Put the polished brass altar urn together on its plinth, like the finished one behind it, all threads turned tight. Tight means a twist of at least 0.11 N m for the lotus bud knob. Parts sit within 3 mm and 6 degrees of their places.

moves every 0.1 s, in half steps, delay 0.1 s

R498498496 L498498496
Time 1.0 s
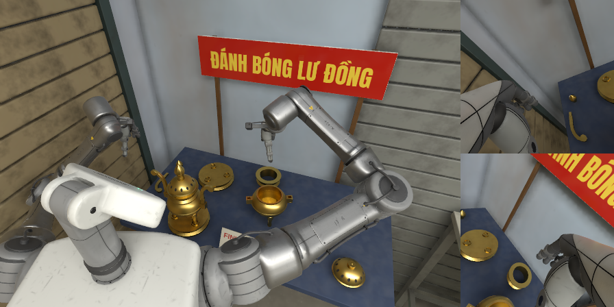C538 R526647450500600500503500600104t509490633i525612635m507613635r489613631e586622367 L398651468500600500497500400104t509510633i525388635m506387635r489387631e342661410

R503514501497502504500t501503501i500497501m500496500r500496500
R507538505493506508500t501507501i500493501m500493500r500493500
R515566510489508513500t502510500i500490500m500490500r500490500
R519588515484510517500t502511500i500490500m500489500r500490500
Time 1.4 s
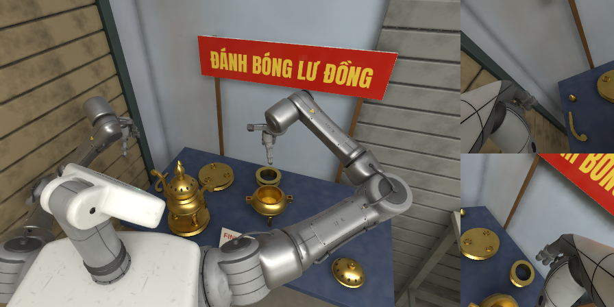C538 R527654451494600495506505600092t510497634i525604636m507606635r489606631e586626367 L398650468500600500497500400104t509510633i525388635m506387635r489387631e342661410

R523600517483512520500t502509499i500491499m500489500r500489500
R524604517482514521500t501509500i500491500m500489500r500489500
R524600515482514521500t502509500i500490500m500489500r500489500
R521596514482512518500t502510500i500490500m500489500r500489500
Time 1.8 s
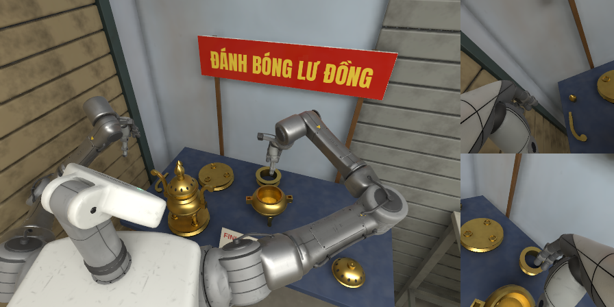C538 R532676454478596482513521597067t512509634i525593636m506592635r489592631e586637366 L398650468500600500497500400104t509510633i525388635m506387635r489387631e342661410

R517582511487510514500t502511500i500489500m500489500r500490500
R511562508490508512500t501504500i500496500m500495500r500495500
R506534503495506507500t500503500i500495500m500496500r500496500
Rt500502500
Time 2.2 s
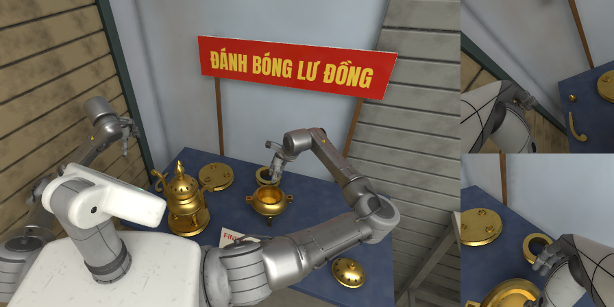C538 R535690456468592476516530594050t513517634i525584636m506582635r489583631e585644366 L398651468500600500497500400104t509510633i525388635m506387635r489387631e342661410

R499498498t500499500i500499500m500499500
Rt500506499i500496499m500498499
Rt500501500i500499500m501500500
Rt500502500i500498500m500499500
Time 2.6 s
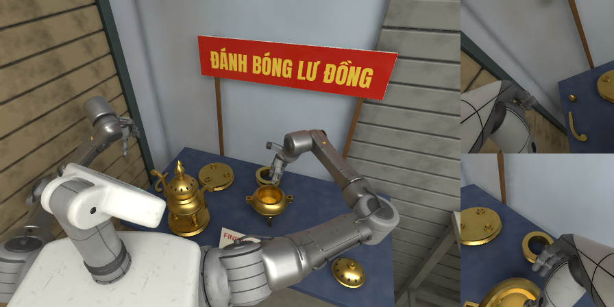C538 R535690457468592476517530594044t514520633i525580635m507581635r489582631e585644366 L398650468500600500497500400104t509510633i525388635m506387635r489387631e342661410

Ri500501501m500501501
R496494497i500501500
Rm500501500
hold
hold
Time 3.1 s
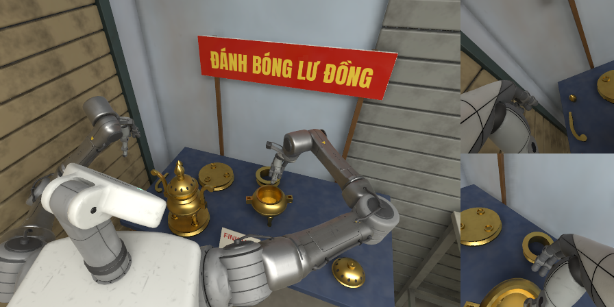C538 R535690456468592476517530594045t514520634i525581635m507581635r489582631e585644366 L398650468500600500497500400104t509510633i525388635m506387635r489387631e342661410

R499500498
R499512498
R499528498
R499538498
R498542496
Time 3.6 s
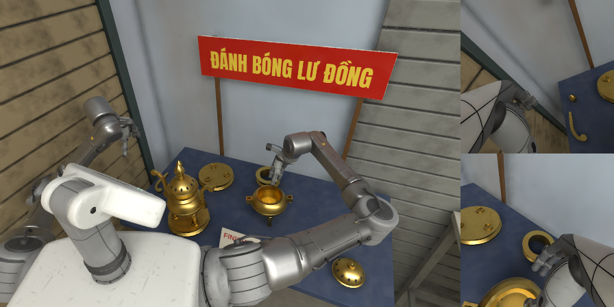C538 R535694457468592476517530594045t514520634i525581635m507582635r489582631e585646366 L398650468500600500497500400104t509510633i525388635m506387635r489387631e342661410

R496546497
R496544497t500501500i500498500m500498500r500498500
R499540498t501504501i500495500m500495500r500495500
R499534498m500495500r500495500
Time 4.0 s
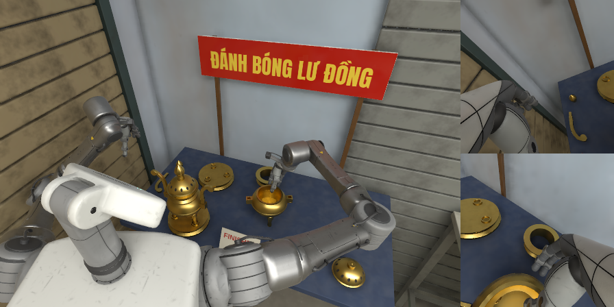C538 R535704457468592476517530594044t514521634i525580635m507581635r489581631e584651365 L398650468500600500497500400104t509510633i525388635m506387635r489387631e342661410

R498520496t501504500i500495500m500495500r500495500
Rt501505500i500495500m500495500r500495500
Rt501505500i500495500m500495500r500495500
Ri500495500m500495500r500495500
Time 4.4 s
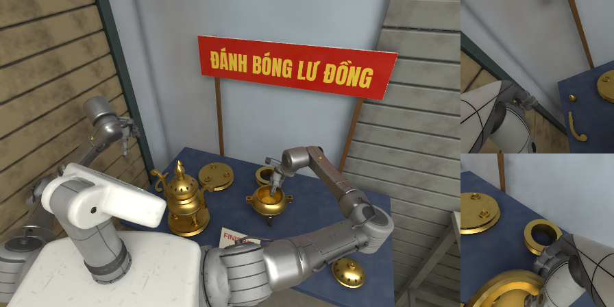C538 R535708456468592476517530594031t515526634i525573635m507574635r489574631e584652365 L398650468500600500497500400104t509510633i525388635m506387635r489387631e342661410

Rt501504500i500495500m500495500r500495500
Rt501505500i500499500m500499500r500495500
Rt500506499i500496499m500498499r500495500
Rt502519494i499489496m500494497
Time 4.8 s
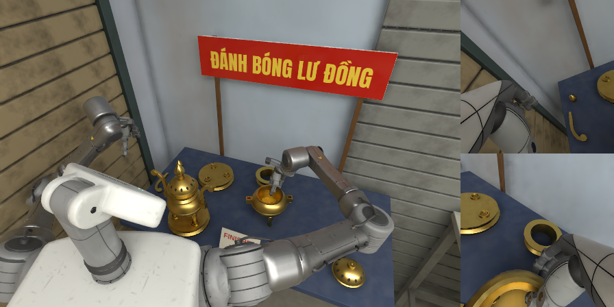C538 R535707456468592476517530594025t515530635i525571636m507571636r489568631e584652365 L398651468500600500497500400104t509510633i525388635m506387635r489387631e342661410

Rt503531488i498481493m499489496
Rt503533486i497479492m499488495
Rt503531487i497479492m499487495
Rt503530487i497478492r500499500
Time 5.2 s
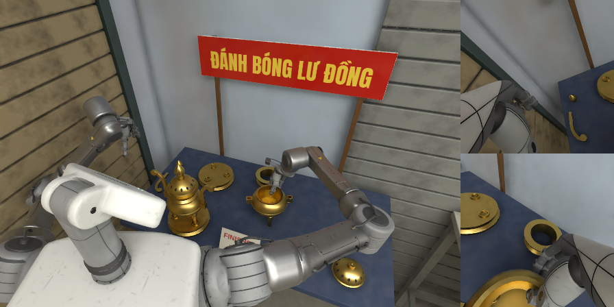C538 R535708456468592477517529594020t516534633i525570635m506571635r489565631e584652365 L398650468500600500497500400104t509510633i525388635m506387635r489387631e342661410

Rt502530487r500494498
R499494498t502530487
R499486498t502530487
R497476499t502530487
R497456499t502530487
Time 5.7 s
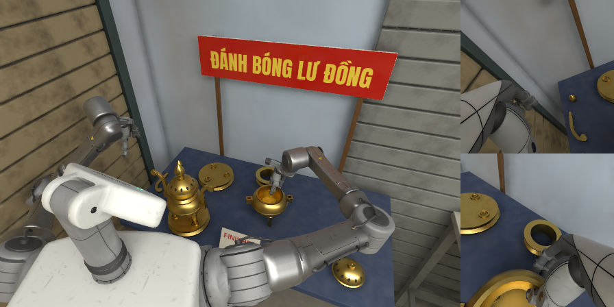C538 R535707456469592477517529594020t516534633i524570635m506571635r489564631e585651365 L398651468500600500497500400104t509510633i525388635m506387635r489387631e342661410

R497442499t502531487
R496438497t502531487i498479492
R499436498t502531487
R499456498t502531487
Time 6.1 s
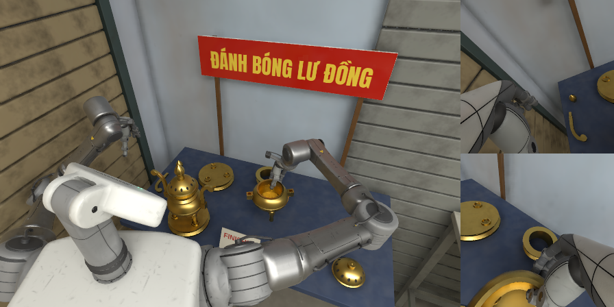C538 R535697456469592478517528594020t516534633i525570635m506571635r489564631e585646365 L398650468500600500497500400104t509510633i525388635m506387635r489387631e342661410

R500478500t501531487
R499492498t501531487
Rt501531487
Rt501530487 L496498497
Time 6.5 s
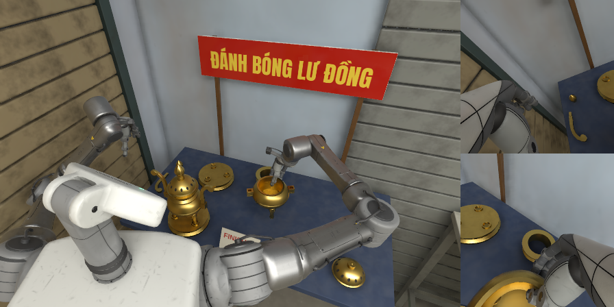C538 R535695457469592478517528594020t516534633i525570635m506571635r489564631e585646365 L398651468500600500497500400104t509510633i525388635m506387635r489387631e342661410

Rt501530487
R498490496t501530488
R497490495t501530488
Rt501530488
Rt500530488m500487495
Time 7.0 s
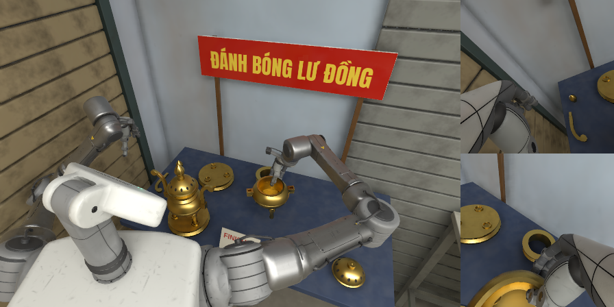C538 R535695456469592478517528594020t516534633i525569635m506571635r489564631e586646365 L398651468500600500497500400104t509510633i525388635m506387635r489387631e342661410

Rt500530488
Rt500530488
R490488507496504502500t500530488
R473486526496512502500t500530488e475518543
R455484548496520500500t500530487e460520566
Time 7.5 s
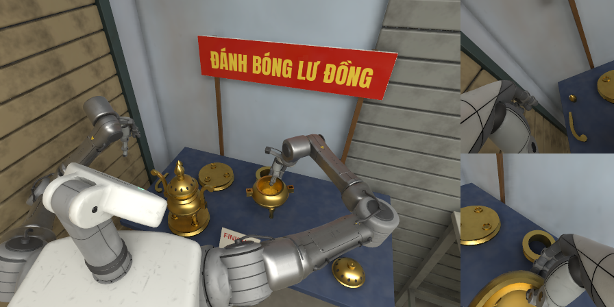C538 R533694459468592480520528594020t516533633i525569635m507571635r489565631e584647368 L398650468500600500497500400104t509510633i525388635m506387635r489387631e342661410

R440484566496528500500t500530487e447514584
R432482577498534501500t500530488e439506591
R428482578498536501500t500530488e431504593
R428482578496536502500t500530488e422502593
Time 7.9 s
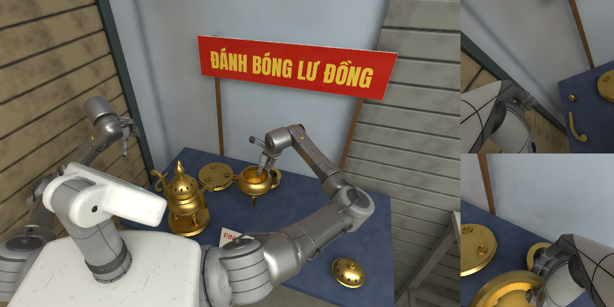C538 R519693475464592487541528587020t516533633i525569635m507571635r489565631e573649384 L398651468500600500497500400104t509510633i525388635m506387635r489387631e342661410

R429482576496536502500t499530488e418496588
R426482575499538503500t499530488
R424480574499538503500t499530488
R422478570499536503500t499530488
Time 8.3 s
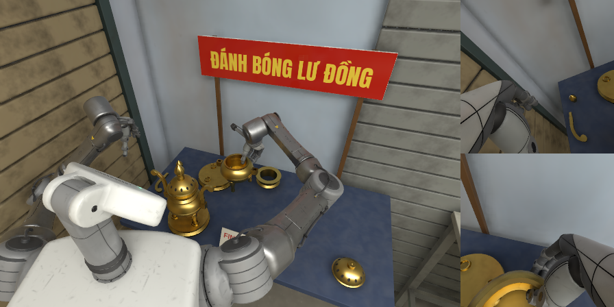C538 R505692492461592497562528573020t516533633i525569635m507571635r489565631e556648401 L398651468500600500497500400104t509510633i525388635m506387635r489387631e342661410

R418476568499536503500t499530488
R423482556497534504500t499530488r500494498
R433490544498528505500t499530488
R455506526499520503500t499530488
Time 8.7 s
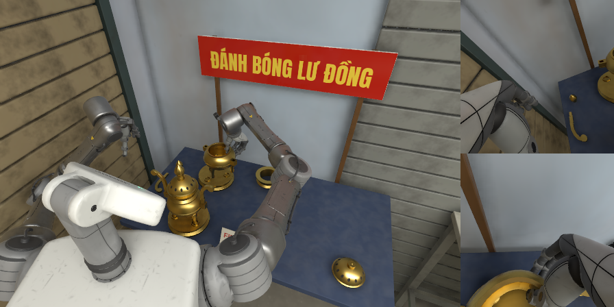C538 R489691505461592506577529556020t516533633i525569635m507571635r489564631e537644413 L397651468500600500497500400104t509510633i525388635m506387635r489387631e342661410

R480522508t499530488
R497520499t499530488
R503508496t499530488
R502492495498500505500t498530488
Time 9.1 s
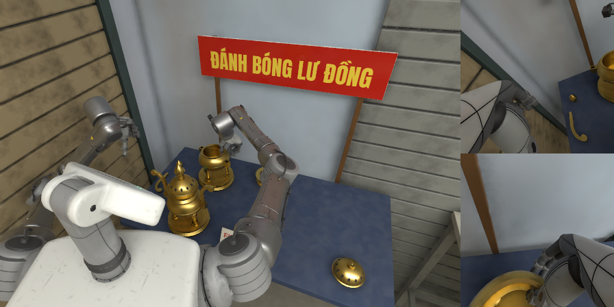C538 R486696507462592508580528553020t516533633i525569635m507571635r489564631e532646414 L398651468500600500497500400104t509510633i525388635m506387635r489387631e342661410

Rt498530488
Rt498530488
Rt498530488
R501490497498500505500t498530488
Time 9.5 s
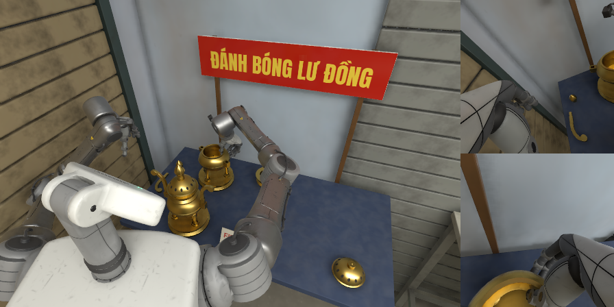C538 R486696507462592508580528553020t516533633i525569635m507571635r489564631e533646414 L397651468500600500497500400104t509510633i525388635m506387635r489387631e342661410

R503490496t498530488
Rt498530488
Rt498530488
Rt498530488
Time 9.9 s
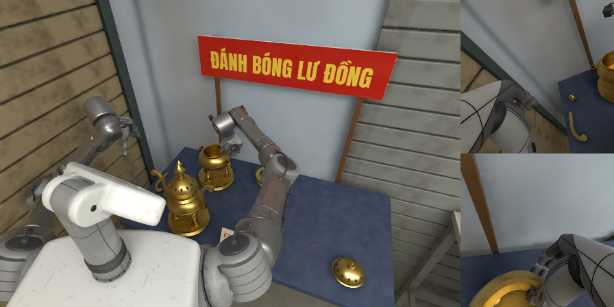C538 R486696507461592509580529553020t516533633i525569635m507571635r489564631e533646414 L397651468500600500497500400104t509510633i525388635m506387635r489387631e342661410

Rt498530488
Rt497530488
R503492496497500506500t497530488
R503496496495502507500t497530488
R503500496t497530488
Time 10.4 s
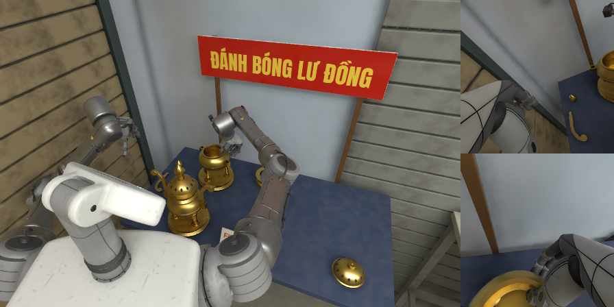C538 R486696507460591508579530553020t516533633i525569635m507571635r489564631e533646414 L397651468500600500497500400104t509510633i525388635m506387635r489387631e342661410

R500504496t497530488
R502504495t497530488
R502504495t497529488
Rt497529488
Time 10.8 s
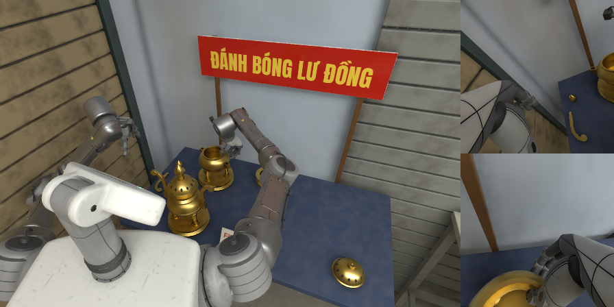C538 R486699507460591508580531552020t516533633i525569635m507571635r489564631e532648414 L397651468500600500497500400104t509510633i525388635m506387635r489387631e342661410

R500492496498500505500t497529488
R501490497497500506500t496530488
Rt496530488
Rt496529488r500494497
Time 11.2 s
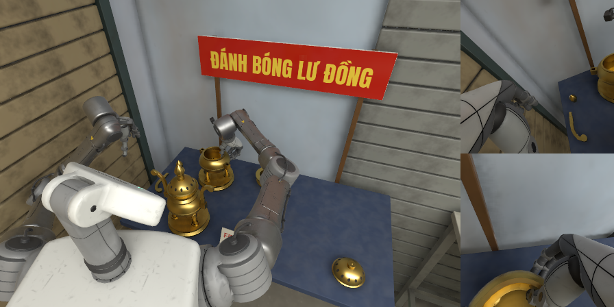C538 R486700507459591507579532552020t516533633i525569635m507571635r489564631e532648414 L397651468500600500497500400104t509510633i525388635m506387635r489387631e342661410

R499496494501500502500t497522493i498484495m500490497r500495498
Rt499508498i499495499m500497499r500498500
Rt500499500i500501500m500501500r500501500
Rr500501500
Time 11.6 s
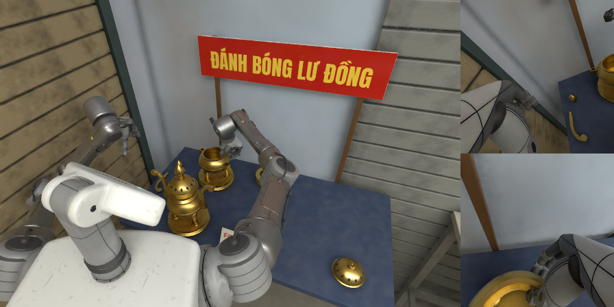C538 R486700507460591508580531552022t516532633i525569635m507571635r488565631e532648414 L397650468500600500497500400104t509510633i525388635m506387635r489387631e342661410

Ri500501500m500501500r500501500
Rt500500499m500501500r500501500
R501498497t500498500i500503500m500503500r500503500
Rt499493500i500507499m500507499r500510500
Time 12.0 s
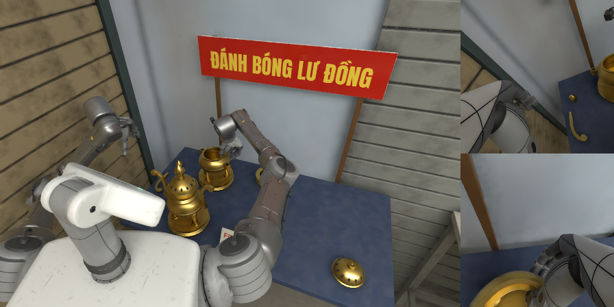C538 R486699507459591507579532552026t515530633i525571636m507573635r488566631e532648414 L397651468500600500497500400104t509510633i525388635m506387635r489387631e342661410

Rt498489501i500510500m500509500r500515500
Rt499492501i500507500m500506500r500512500
hold
hold
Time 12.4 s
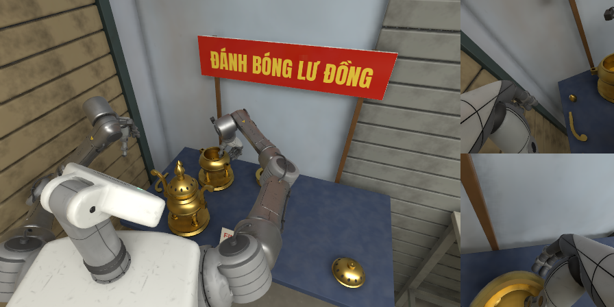C538 R486699507458591507579532552044t514521634i525581635m507581635r488581631e532648414 L397651468500600500497500400104t509510633i525388635m506387635r489387631e342661410

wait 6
R501492497
R501470497
R501444497e493478508
R500424496e490470512
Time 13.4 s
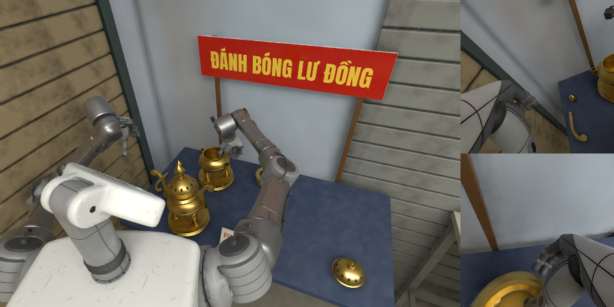C538 R486696507458591507579532552044t514520634i525581635m507582635r488582631e533646414 L397651468500600500497500400104t509510633i525388635m506387635r489387631e342661410

R500418491499498498500
R505418475500492496500
R512422453500484491500
R520428431501478486500
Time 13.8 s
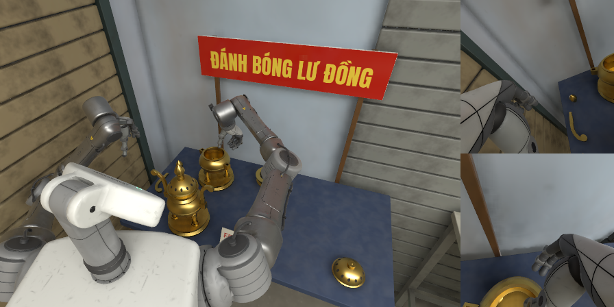C538 R487679504460592506578530555044t514520634i525581635m507582635r488582631e537638414 L397651468500600500497500400104t509510633i525388635m506387635r489387631e342661410

R525432415501472484500
R528440406500470482500
R526444403500470482500e561476466
R525448401500470479500e556476464
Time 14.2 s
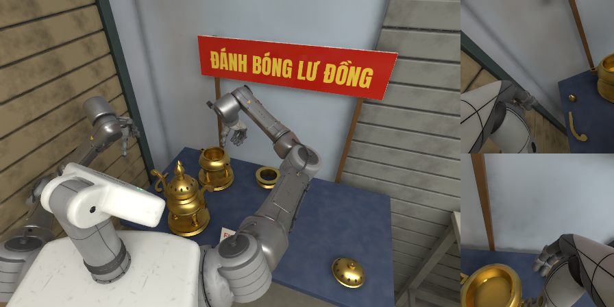C538 R493666486471596501569520569044t514520634i525581635m507582635r488582631e552632406 L398650468500600500497500400104t509510633i525388635m506387635r489387631e342661410

R527450400500468479500e552474461
R525452397501468481500
R524460395501470481500e553460454
R523462398503470480500e552444448
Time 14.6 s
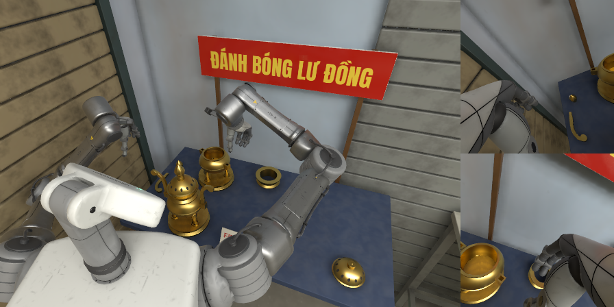C538 R499656465485599499554509584044t514520634i525581635m507582635r488582631e564625396 L397651468500600500497500400104t509510633i525388635m506387635r489387631e342661410

R520468401503472480500
R516478419501478484500
R510482443499484489500
R504490469499490494500
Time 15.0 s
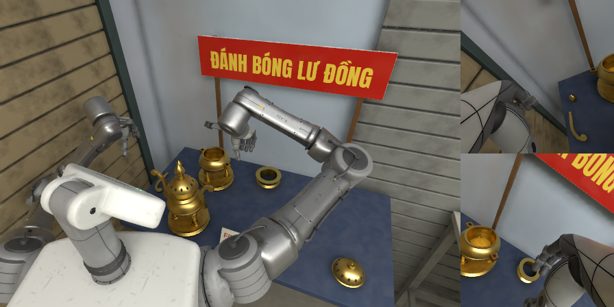C538 R503650447498600501539500592044t514520634i525581635m507582635r488582631e572617387 L398650468500600500497500400104t509510633i525388635m506387635r489387631e342661410

hold
hold
hold
hold
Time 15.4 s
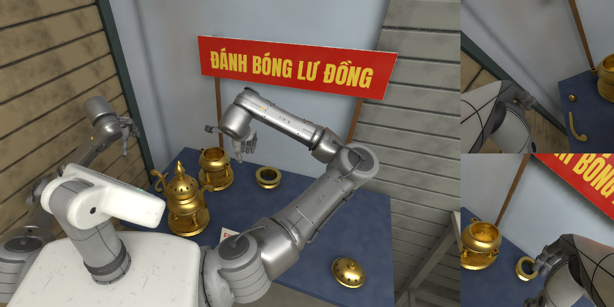C538 R504650445500600500536500593044t514520634i525581635m507582635r488582631e573616387 L398651468500600500497500400104t509510633i525388635m506387635r489387631e342661410

hold
R499500498
hold
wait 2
B502497500
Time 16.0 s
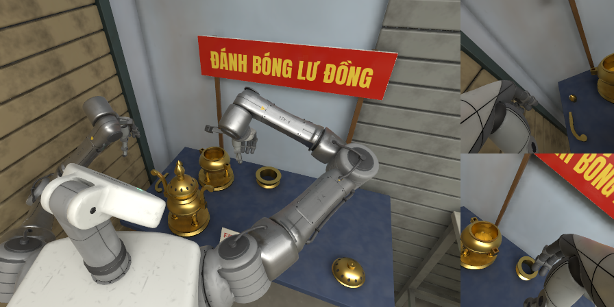C538 R504650445500600500536500593044t514520634i525581635m507582635r488582631e573617387 L398651468500600500497500400104t509510633i525388635m506387635r489387631e342661410

B508488500
B516476500
B524464500
B530456500
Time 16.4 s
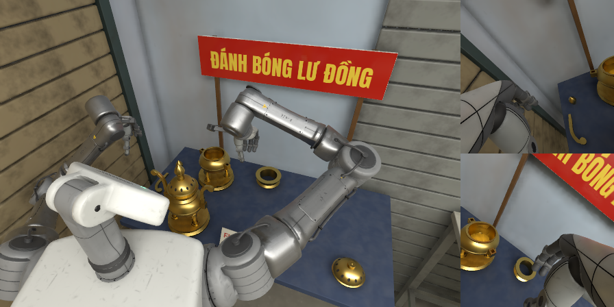C538 R509649449501600500536499593044t514520634i525581635m507582635r488582631e582617392 L403650472500600500497500400104t509510633i525388635m506387635r489387631e351661416

B533451500
R501498497 B533451500
B531454501
B526462500
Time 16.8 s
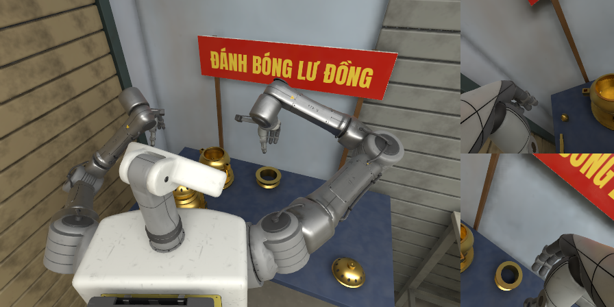C538 R532650463500600500536500593044t514520634i525581635m507582635r488582631e602617406 L426651486500600500497500400104t509510633i525388635m506387635r489387631e371661429

B519472500
B511484500
hold
hold
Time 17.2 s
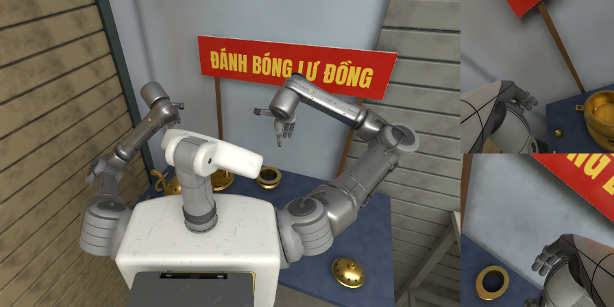C538 R542650470499600500536500593044t514520634i525581635m507582635r488582631e610616411 L436651493499600500497500400104t509510633i525388635m506387635r489387631e379661434

hold
hold
hold
hold
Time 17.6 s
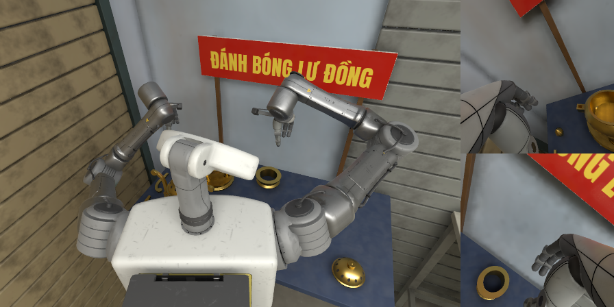C538 R541650469500600500536500593044t514520634i525581635m507582635r488582631e610617411 L435650492500600500497500400104t509510633i525388635m506387635r489387631e379661434

hold
hold
hold
Li499500500m500507500r500502500
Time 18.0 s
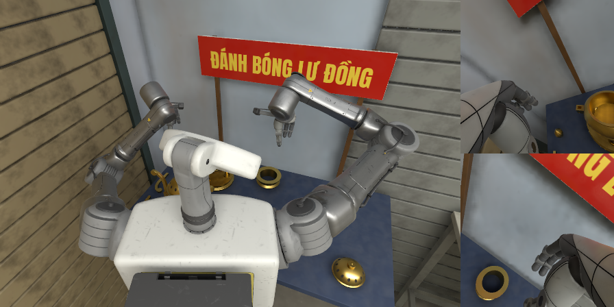C538 R541650469500600500536500593044t514520634i525581635m507582635r488582631e610617411 L435650492500600500497500400104t509510633i525388635m506387635r489387631e379661434

Li496500500m499528494r499521500
Li493500500m499554474r499555485
Li493500500m500555451r500563458
Lm501534457r501545444
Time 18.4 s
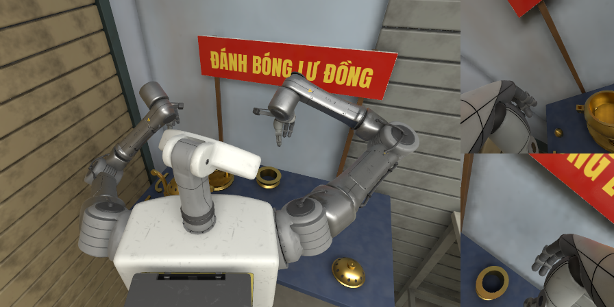C538 R541650469500600500536500593044t514520634i525581635m507582635r488582631e610617411 L435651492500600500497500400084t509510633i520388635m506431620r487427625e379661434

Lm501511476r502516457
Lm501503492
Lm500501494r501500494
Lr500500498
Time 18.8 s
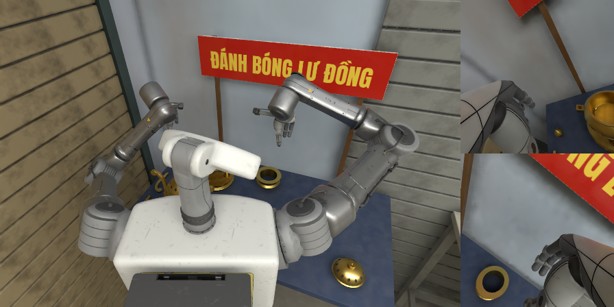C538 R541650469500600500536500593044t514520634i525581635m507582635r488582631e610617411 L435651492500600500497500400074t509510633i517388634m507453584r489457573e379661434

hold
hold
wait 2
L496500497500496500500t501496501i500507502e495496498
L493502499500494500500t501493501i499510502e487492498
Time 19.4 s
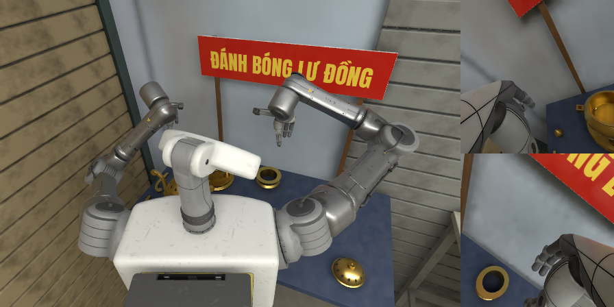C538 R541650469500600500536500593044t514520634i525581635m507582635r488582631e610617411 L435651492500600500498500400073t509510633i517388634m506453580r489457572e379660434

Lt502490501i500513501e490494498
L496500497500498500500t502490500i500511500
R499498498 Lt502491500i500509498
Lt502491497i500509494
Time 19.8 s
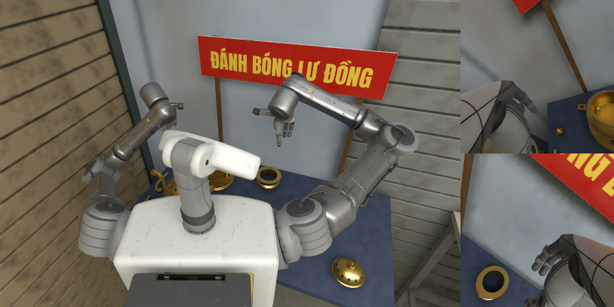C538 R541650469500600500536500593044t514520634i525581635m507582635r488582631e610617411 L434651492500600500501500400054t511498634i517403636m506453580r489457572e378660434

Lt502490494i500509491
Lt503490491i500509490
L498498496t502490490i500509493
Lt502490494i500510497
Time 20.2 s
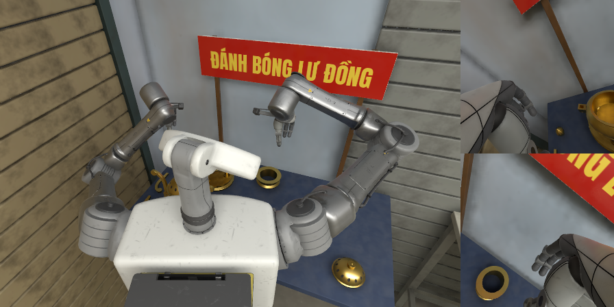C538 R541650469500600500536500593044t514520634i525581635m507582635r488582631e610617411 L434651492500600500501500400034t513485627i517416625m506453580r489457572e378660434

L500496496t502491497i501510499
Lt501493499i500505500
Li501505500
Lt501496500
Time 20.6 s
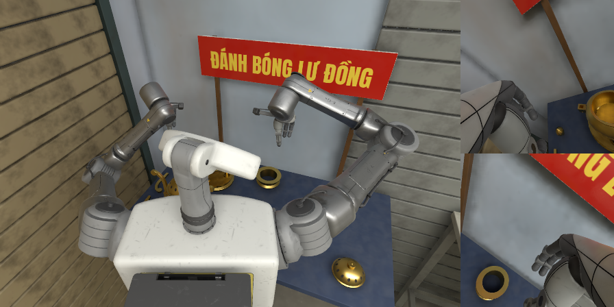C538 R541650469500600500536500593044t514520634i525581635m507582635r488582631e610617411 L434651492500600500501500400020t515475622i517426624m506453580r489457572e378659434

Lt501495500
hold
Lt500499499i500503499r500500499
L499500498t500499500i500501500
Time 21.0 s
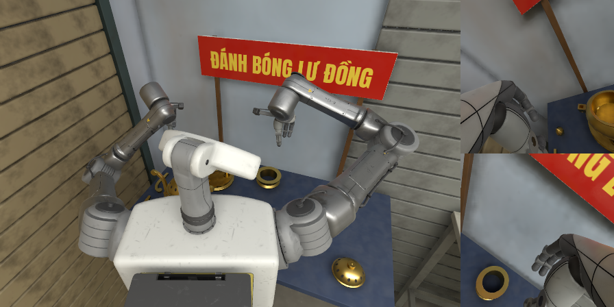C538 R541650469500600500536500593044t514520634i525581635m507582635r488582631e610617411 L434651492500600500501500400013t516470622i518428624m506453580r489457572e378659434

L498502501502500499500t500498500i500502499
L501504506505498497500t500494499i500505498m500500497r500500498
L505508513512498496500t500499500i499500500m500499500r500500501
L508512520515496494500i500498501m500500501r500500501
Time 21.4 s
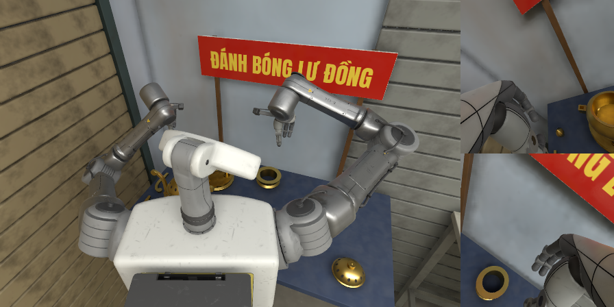C538 R541650469500600500536500593044t514520634i525581635m507582635r488582631e610617411 L435652493501600502501502400008t517467621i518432622m507453578r489457570e377661433

L511514526521496493500
L513516529526498493500t500502501
L513514534530500493500
L513506538537502497500
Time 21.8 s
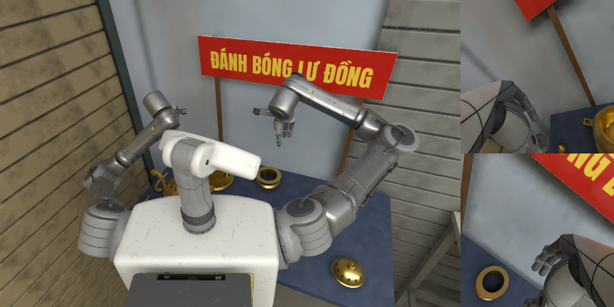C538 R541650469500600500536500593044t514520634i525581635m507582635r488582631e610617411 L438655500505598518504518402012t516469622i518429624m507453580r489457571e377667430

L512492541546506501500
L509470543553512511500
L505444545560520525500
L503420541566524540500
